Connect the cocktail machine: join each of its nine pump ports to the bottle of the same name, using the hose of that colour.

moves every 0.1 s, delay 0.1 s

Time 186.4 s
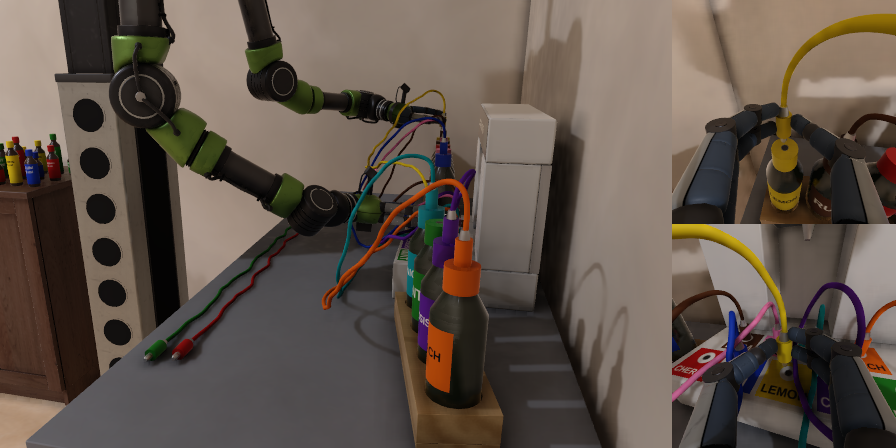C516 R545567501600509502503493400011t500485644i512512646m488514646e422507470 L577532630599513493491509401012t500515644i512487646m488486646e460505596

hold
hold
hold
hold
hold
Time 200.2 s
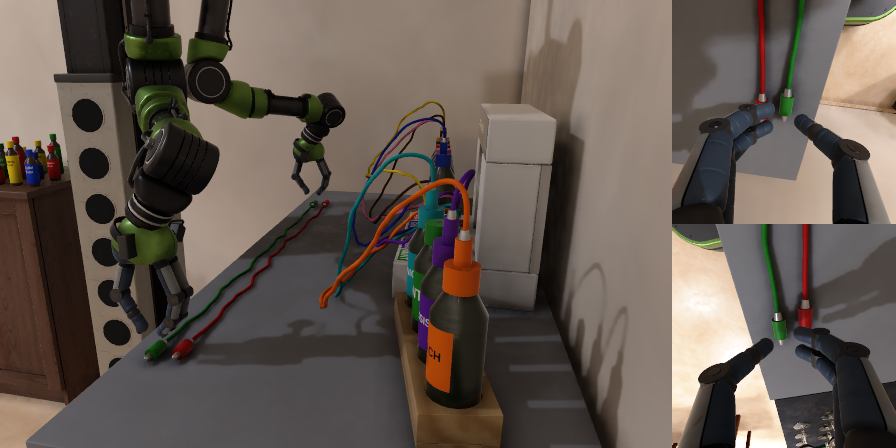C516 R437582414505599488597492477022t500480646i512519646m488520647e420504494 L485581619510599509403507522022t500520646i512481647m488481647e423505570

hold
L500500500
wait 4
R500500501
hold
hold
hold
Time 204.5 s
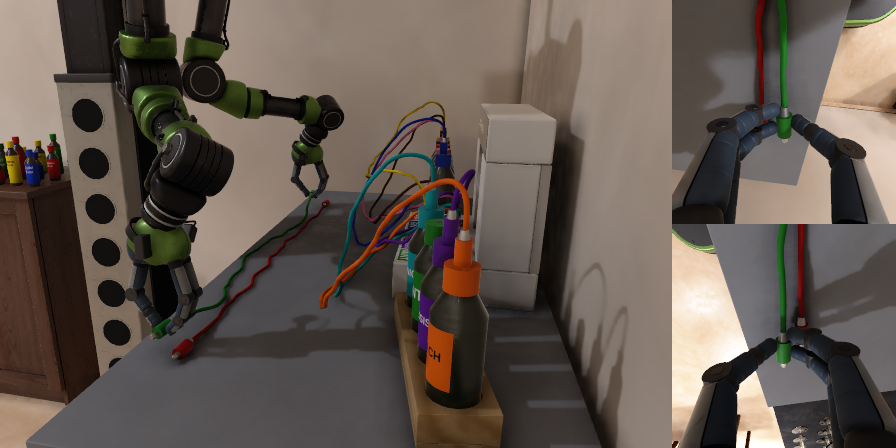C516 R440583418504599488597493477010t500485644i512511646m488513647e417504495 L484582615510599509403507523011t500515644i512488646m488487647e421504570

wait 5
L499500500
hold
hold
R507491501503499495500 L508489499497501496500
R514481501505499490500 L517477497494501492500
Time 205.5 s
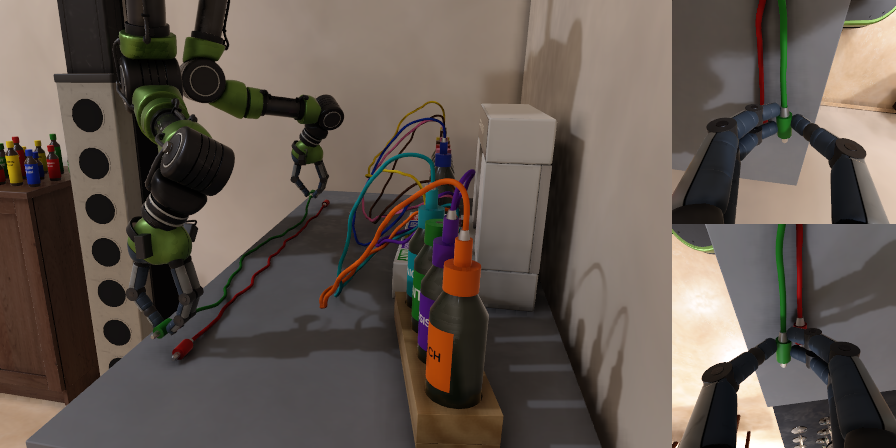C516 R441583418505599488597493477010t500485644i512511646m488513647e417504495 L484582615510599509403507523011t500515644i512488646m488487647e421504570

R522471501508499484500 L527464494490502488500
R527464502509499481500 L532455493487503484500
R531459501510498478500 L536449491485504482500
R533456501509498476500 L538445490484505480500
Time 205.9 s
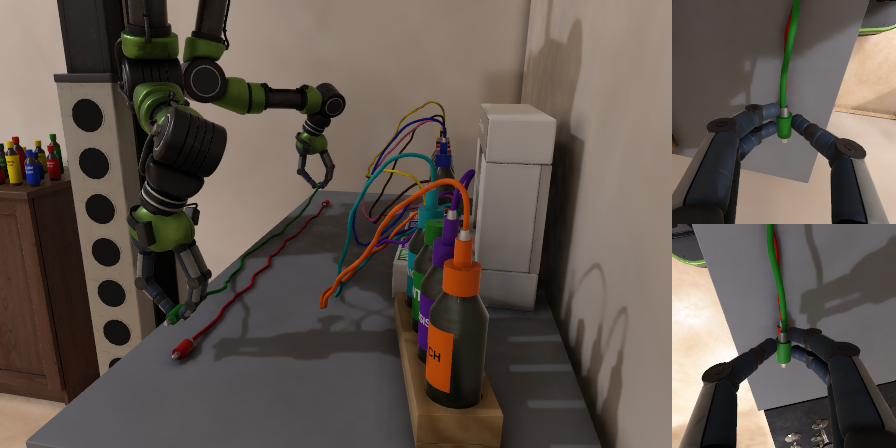C516 R446576419517598495596482477010t500485645i512511646m488513647e418504495 L491574613520598500405519524011t500515644i512488646m488487647e421504569

R532455499508498474500 L537444487484506479500
R531455497506498474500 L536443485485508478500
R529456494504499474500 L533444482485509477500
R528456492502500474500 L532445480485509477500
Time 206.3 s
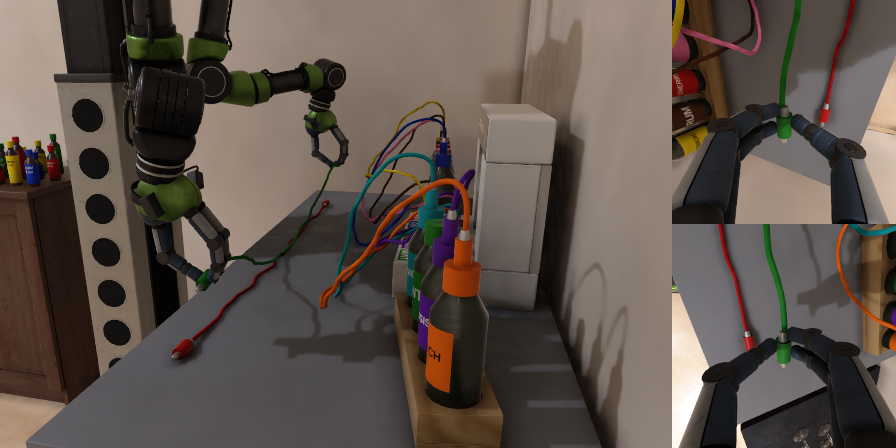C516 R457563419542591504589460476010t500485645i512511646m488513647e421504494 L503557609539590483413542524011t500515644i512488646m488487647e424504568

R527458490501502475500 L529448475485510478500
R526459488500504475500 L527451469485511479500
R526460487500507476500 L525454462484511480500
R525461487501510477500 L523457455482512481500
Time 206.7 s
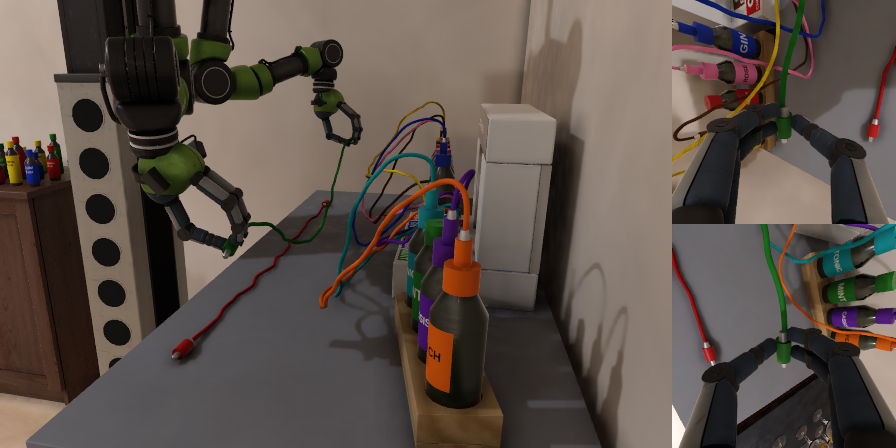C516 R465551417562579505577441475010t500485645i512511646m488513647e424505493 L512542603554577468426562524011t500515644i512488646m488487647e426505568

R525462488502512479500 L520462447481512484500
R525465489504513481500 L517466440480513487500
R525468492505513483500 L513472433479514491500
R525471494507513484500 L509477428478515494500
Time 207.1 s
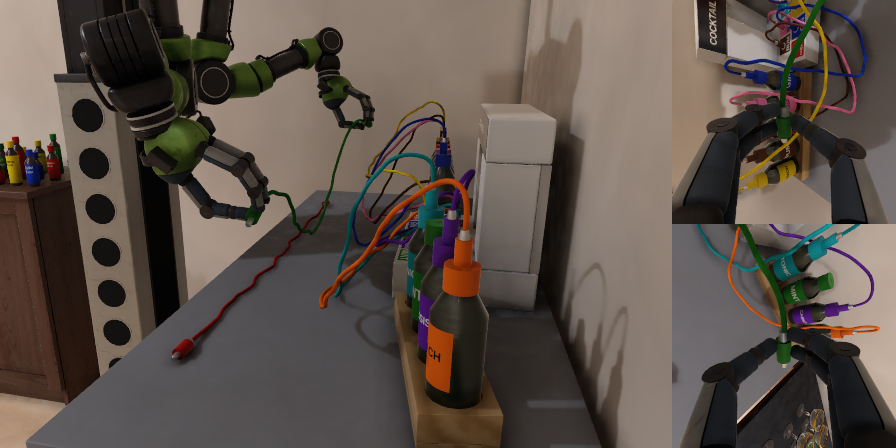C516 R474537412580560497556424466010t500485645i512511646m488513647e425505492 L520528587562556446443580518011t500515644i512488646m488487647e425505569

R525475496508513486500 L504482425478515498500
R524477498509512487500 L499486423478515500500
R524480500510510488500 L495491422478514501500
R523482501510509489500 L491495421477513502500
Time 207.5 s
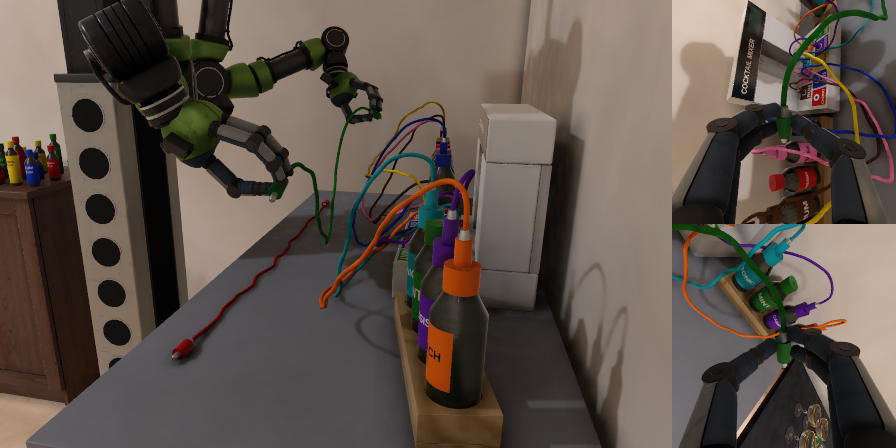C516 R483529411587548490539420454010t500485645i512511646m488513647e425505491 L522521564555539426450586508011t500515644i512488646m488487647e423505573

R522485502510508490500 L487500421477511502500
R521486503510508491500 L484503421477509502500
R520487504510507491500 L482507423477506502500
R518487504510507491500 L480509424476504502500
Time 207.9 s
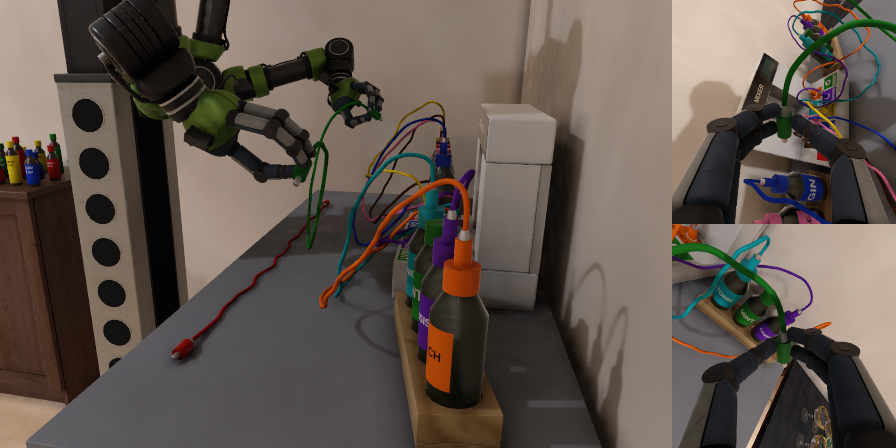C516 R490524411591540486525422443010t500485645i512511646m488513647e424505491 L520519539545521413449586494011t500515644i512488646m488487647e419504578

R518488505510506491500 L479511427476501503500
R517489505510506492500 L480512430477500504500
R518489505510506492500 L481513433478498506500
R518489506510505492500 L483513435478497507500
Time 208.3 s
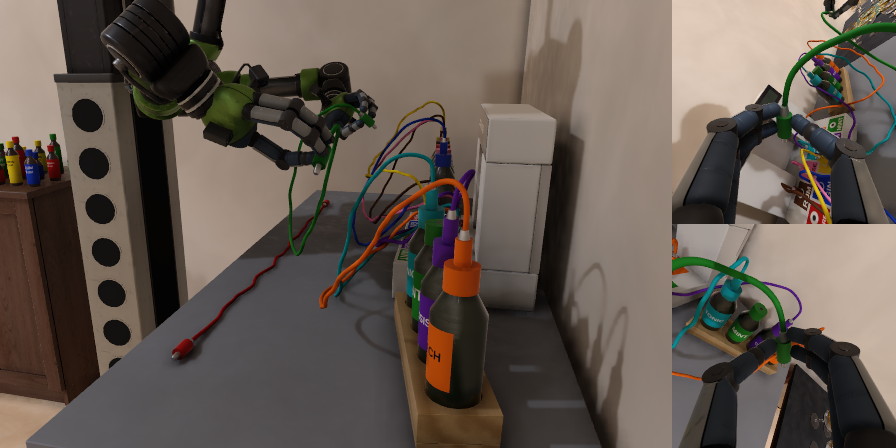C516 R496520412593533483514427433010t500485645i512511646m488513647e423505491 L514521516542499409447581475011t500515644i512488646m488487647e415503586

R520489506511505491500 L488513438479496508500
R522489507511505491500 L493514442480494509500t500490497i500509496
R525490507512506490500 L500514446481492511500
R528491508513506489500 L507516451482490514500
